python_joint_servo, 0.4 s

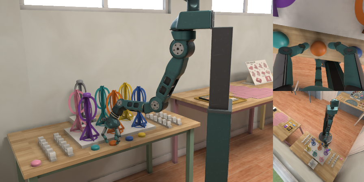R joints 13 18 70 32 -63 125, 527 -50 748, -1 1 -100, -83 -56 0, 63, tips 0 -40 152, 35 20 153, -35 20 153. Torso joints 702. Base. Camera -165 1317 1416, 35 -91 -22, -94 -35 -2
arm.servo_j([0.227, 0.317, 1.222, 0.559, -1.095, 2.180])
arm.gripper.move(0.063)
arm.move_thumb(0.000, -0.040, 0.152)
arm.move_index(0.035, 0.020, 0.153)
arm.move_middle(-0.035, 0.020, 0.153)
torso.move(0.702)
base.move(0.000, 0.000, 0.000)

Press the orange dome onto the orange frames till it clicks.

arm.servo_j([0.224, 0.322, 1.157, 0.573, -1.034, 2.141])
arm.gripper.move(0.034)
arm.move_thumb(0.000, -0.029, 0.151)
arm.move_index(0.023, 0.013, 0.150)
arm.move_middle(-0.022, 0.012, 0.150)
